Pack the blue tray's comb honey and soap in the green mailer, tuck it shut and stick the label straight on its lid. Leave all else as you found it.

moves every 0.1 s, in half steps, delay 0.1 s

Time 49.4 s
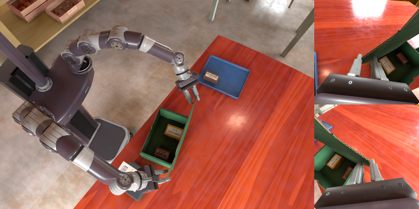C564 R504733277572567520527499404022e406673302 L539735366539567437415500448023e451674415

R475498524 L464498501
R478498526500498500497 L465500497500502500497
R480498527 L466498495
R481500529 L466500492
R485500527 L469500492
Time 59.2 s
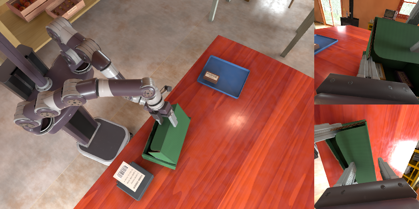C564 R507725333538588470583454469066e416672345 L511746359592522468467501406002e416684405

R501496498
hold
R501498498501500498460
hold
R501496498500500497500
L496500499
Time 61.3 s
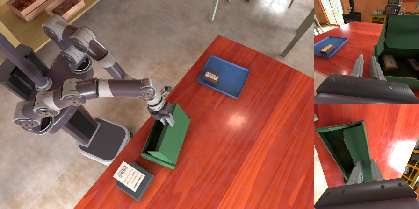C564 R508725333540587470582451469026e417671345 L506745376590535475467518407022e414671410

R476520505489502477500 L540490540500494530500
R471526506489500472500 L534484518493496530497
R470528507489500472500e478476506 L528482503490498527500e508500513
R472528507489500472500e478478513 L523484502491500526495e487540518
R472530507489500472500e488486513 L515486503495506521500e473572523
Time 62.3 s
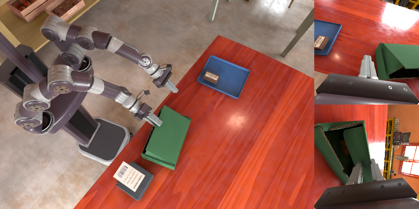C564 R496740337574551457548414482027e406661352 L518740384567564462451500413000e416679420

R490526503496500489500 L487496488498536499500e514508511
R494510501505502516500e505506504 L484494488498536496500e517506510
R494500498510502530500e495490496 L481494489496534495500e517504510
R492496497512500534506e495488494 L482494487495534496500e523504509
R491496498514500535500e486482482 L484494488495532496500e528500509
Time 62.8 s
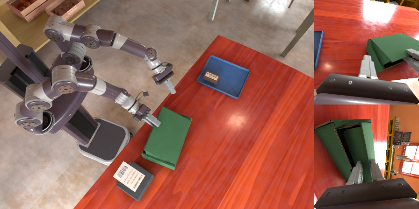C564 R493746339572554457551416481027e408663354 L514739381550562439423500436000e419681423

R490498500514500535515e493490490 L484496491495530496500e527498507
R489502502513500530500e499494492 L486496492497524498500e521498505
R488504503511500526519e502496494 L489498494498514499500e516498502
R482516504507500518500 L492498497498508499500e509498502
R476528505
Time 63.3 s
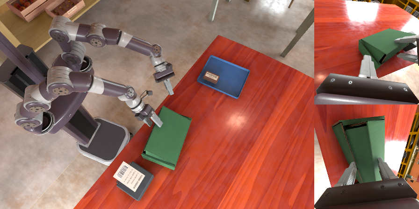C564 R491747340554576464572436473063e406660350 L512739378537559428411500454000e425680424

R478538506500500500500
R482544504498500496500
R489542502498500496500
R494534498499500494500
R497526498499500494500
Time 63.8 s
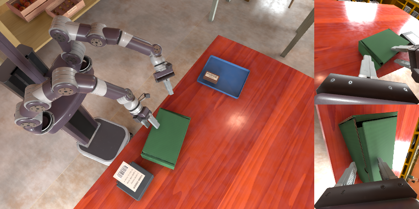C564 R488758341555575464571435473063e408664352 L511739379536558427411500455000e425680424

R496520499
R496512499498500499500
hold
hold
hold
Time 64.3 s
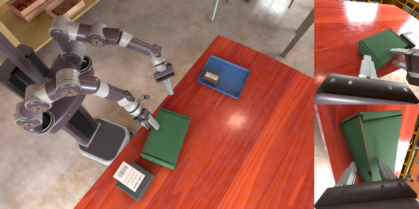C564 R488762341557573463569433473063e410667353 L511739379536558427411499455000e425680424

hold
hold
L497498498
L495498496
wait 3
R492486501 L498498496
R483472503 L498498493
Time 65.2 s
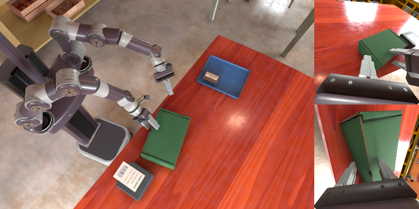C564 R487761341557574463569433473063e410667353 L511739378536558427411499455000e425680424

R472456497500498497500 L499496492
R461448486499498494495 L499496492
R449456458500498490500 L499496492
R444472431499498484494 L497498490501498498500
R442484417498496479500 L500498487
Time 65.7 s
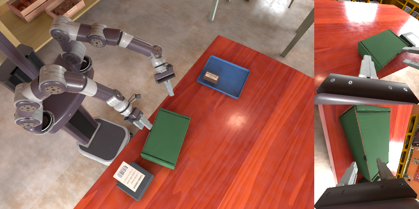C564 R480751337561571464567430475058e401657350 L512739377536558427411499455000e426680423

R440490413498496479494 L502498484
R440490413498496479500 L502498484
R441488414498496479495 L502498484
R442488417498496479500e470500446 L502498484
R442488417499496477494e478504442 L502498487
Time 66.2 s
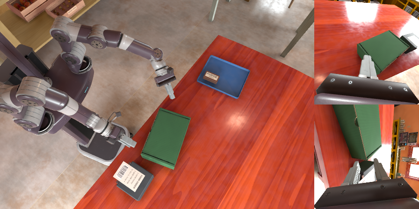C564 R462748311576555466551416479042e389654336 L513739372537559428411500454000e427681422

R442490417499496477500 L503498490500498500500
R442488417498496479496 L502498491
R445488422499496482500 L498498493
R453490433499496482500 L498498493
R464492451498498486500 L499498494
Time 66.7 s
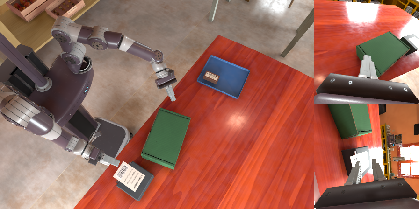C564 R447745288587539469534408481032e381656319 L514739369538559428411500453000e428681420

R477496471499498492500 L501498496
R491496486
L499498502
R499498502
hold
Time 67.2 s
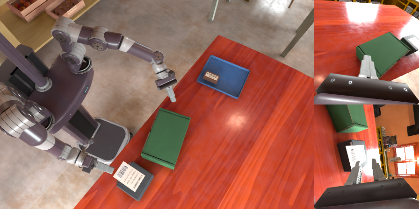C564 R443744282589533470529406482032e378658311 L514739368538559428411500453000e428681420

L497498500
R497498500
hold
R497498498 L499498502
hold
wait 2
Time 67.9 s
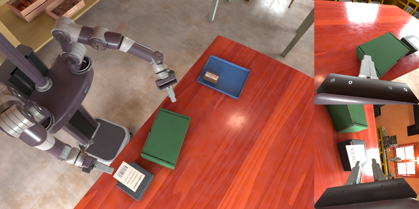C564 R443744282589533470529406482032e378658311 L515739368538559428411500453000e428681420

B497503500
B489511500
B482519500
L494496515 B480521500
B486514500
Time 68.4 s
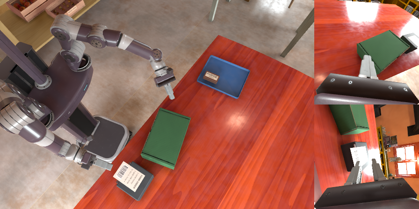C564 R440745288589534470529406482032e375658317 L512739375538559429411500453000e426681426

hold
R506508485
hold
hold
hold
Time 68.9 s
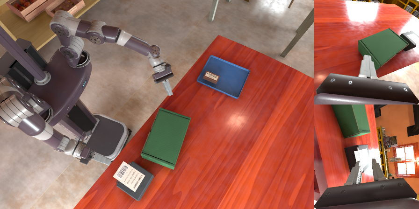C564 R439745291589534470529406482032e374659321 L511739377537559429411500454000e424681430

hold
hold
hold
hold
hold
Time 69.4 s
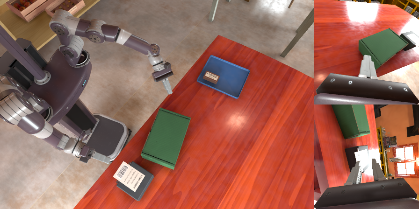C564 R438744293589533470529406482032e374658321 L510739380538559428412500453000e424681430

hold
hold
hold
hold
hold
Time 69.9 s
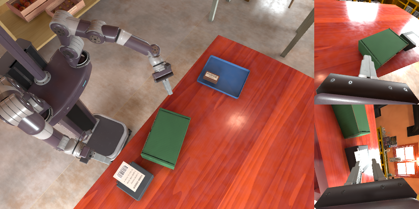C564 R438744292589533470529406482032e374658321 L510739379538559428412500453000e424681430

R502510497498500496497
R505520494494500491500
R507534490491502486500
R510544487487502480497
R514544488487500480500
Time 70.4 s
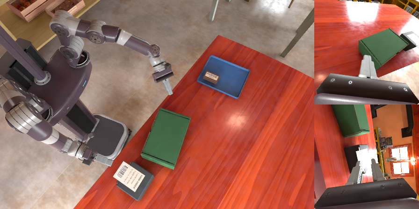C564 R441750291591525468521403487026e378666317 L510739379538559428412500453000e424681430

R515536486492500484500
R518522486496502492500
R523508485498502496500
R522502487
R518500489
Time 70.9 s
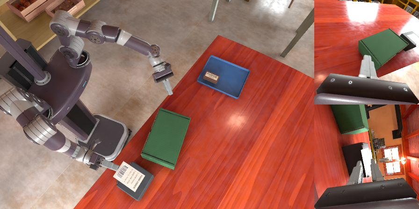C564 R446757286593514466512401493026e386681311 L510739379538559428412500453000e424681430

R510500493
hold
hold
R498496503500500500474
hold
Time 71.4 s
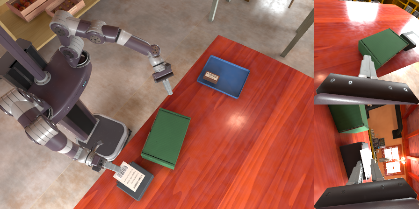C564 R449758285593513466512401492026e387682311 L510739379538559428411500453000e424681430

hold
hold
hold
hold
R497484500
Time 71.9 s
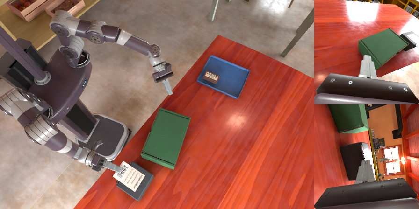C564 R449758285593514466512401493000e387682311 L510739379538559428411500453000e424681430

R496468502
R492452504500500500500
R492438507 L495496504
R507432518500498500500
R527438530500496500500
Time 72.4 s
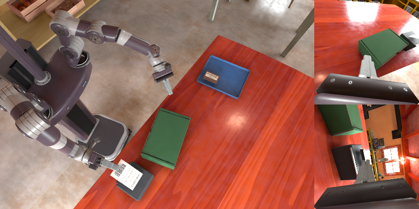C564 R448748285593514466512401493000e383673314 L510739379538559428411500453000e424681430

R552462548500494500500
R573488566498490499500
R580500574498490499500
R579502575500490500500
R576502576500490500500
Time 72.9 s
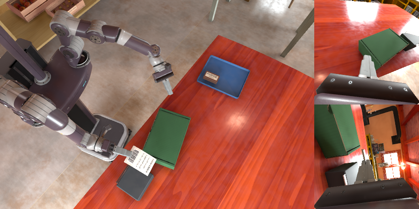C564 R466740302595514473512401494000e388667326 L511739379538559428412500453000e424681430

R576500576500490500500
R577500574500490500500
R577502574500490500500
R573502569500490500500
R565502560500492500500
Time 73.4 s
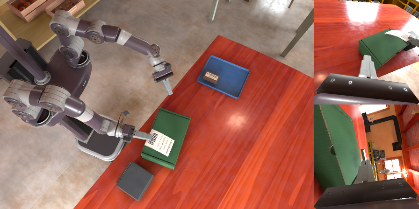C564 R488740322597514481513401495000e398671338 L510739379538559428412500453000e424681430

R545502543500494500500
R524500528500496500500
R510498513
hold
hold
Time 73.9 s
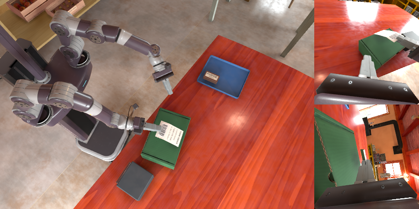C564 R498741331598514485513401495000e403675344 L510739379538559428412500453000e424681430

hold
hold
R490502503 L498498486
R482506507 L501500468500502500500
R486514505 L505500446500506500500
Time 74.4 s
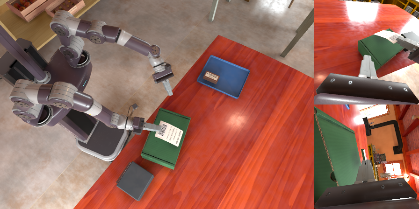C564 R497741332598514485513401495000e403675344 L511739377537559428411500454000e424681430

R492524501500500503500 L506500425500508500500
R493530500504500508500 L509502410500508500500
R490528500504500511500 L511504401500508500500
R489522502504500511500 L509502397498508499500
R490518503504500511500 L508502399498510499500
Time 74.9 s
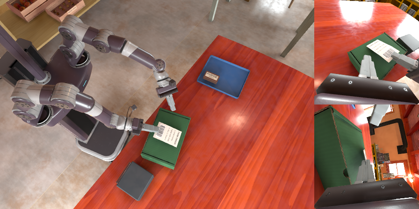C564 R495749332597520486519402493000e404677344 L514741354531559426408500461000e432685420

R493516502503500510500 L504510404498508499500
R493514502502500507500 L504522411498506499500
R494506501502500504500 L499536430498504499500
R497500500 L494546451
L494542471
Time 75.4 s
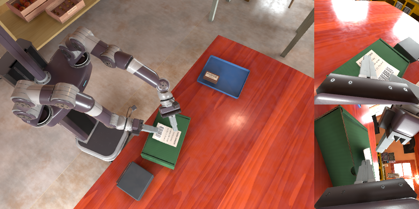C564 R493752333595527486526404490000e404677344 L516748331527559424406499467000e440696406

L495530486
L495524496
L497520500
L497510500
hold
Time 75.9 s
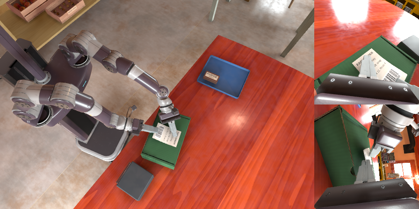C564 R493752333595527486526404490000e404676344 L516754327527558423406500466000e441703403

L496510502
hold
R497498500500498500515
R497496500
R500494500500500500500 L494508501
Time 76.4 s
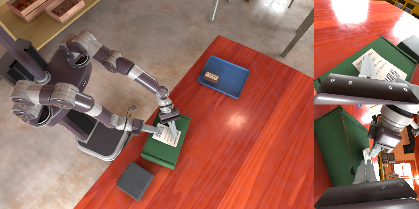C564 R493752333595527487526404491015e404677344 L516754328528558423406500466000e441703403

R500490500
R499490502
R486492502
R472494501500500500505
R458492496
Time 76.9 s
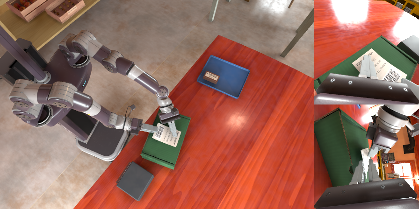C564 R492750333595527486526404491015e403675344 L516754327527558423406500466000e441703403

R449486485500500500523
R448474456
R448468429500500500519
R454464421
R459466427500500500508 L497506500
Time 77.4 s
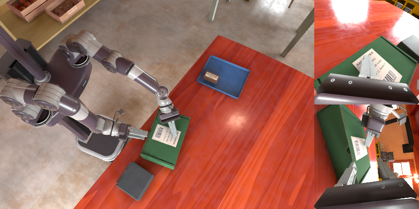C564 R478744322595527487526404491062e395668338 L516754327527558423406500466000e441703403

R470474446 L496496502
R481482466 L492486504
R489490484 L472482507
L452488512
L447498511
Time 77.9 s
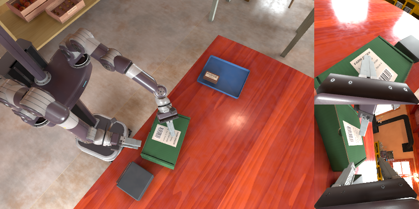C564 R473740311595527487526404491070e388662331 L512753328527559424406500466000e438699404

L454506508
L475514504
L492518501
L499514502
L498504503
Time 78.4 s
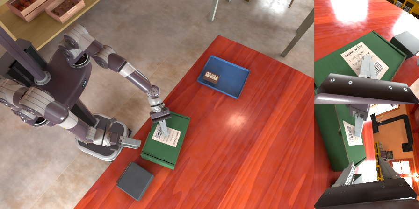C564 R472740311595527486526404491070e388663331 L505755329527558423406500466000e432696406

L496494502
L492484504
L476480509
L457490518
L451498519
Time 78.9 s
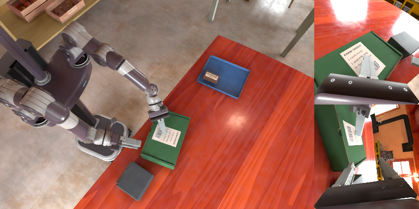C564 R473740311595527486526404491070e388663331 L501753330527559424406500466000e430693407

L458506516
L477514511
L492520504
L499514502
hold
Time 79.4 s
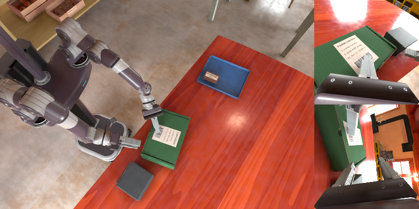C564 R472740311595527486526404491070e388663331 L495755333527558423406500466000e425692409

L496506502502500501500
hold
L499504502
L499494502
L496482505502500501510
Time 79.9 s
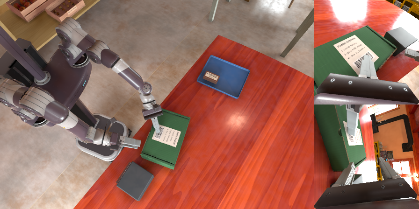C564 R472740311595527486526404491070e388663331 L495755333527558424406500466000e425692409

L493466517
L486458532500500500529
L478458556
L473462574500500500520
L472464581
